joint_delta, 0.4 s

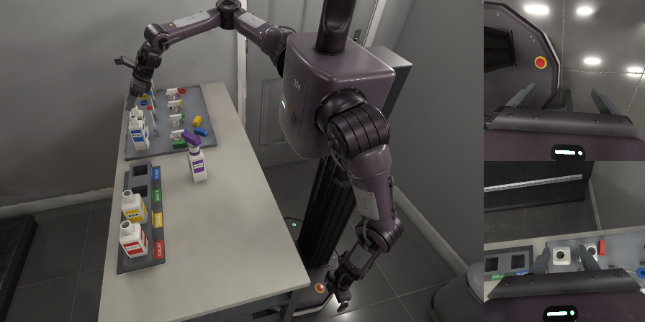R joints 115 60 -121 88 -50 -3 -63, 653 -374 1068, 57 1 -82, 2 -100 0, 56. L joints -22 21 -58 35 8 -6 59, -58 280 445, -1 0 -100, 0 100 0, 110. Torso joints 780. Base. Camera 402 613 1625, -14 -71 -69, -98 20 0

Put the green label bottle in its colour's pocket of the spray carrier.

R483531473422545558407500 L499502500503500499500500 B500500500
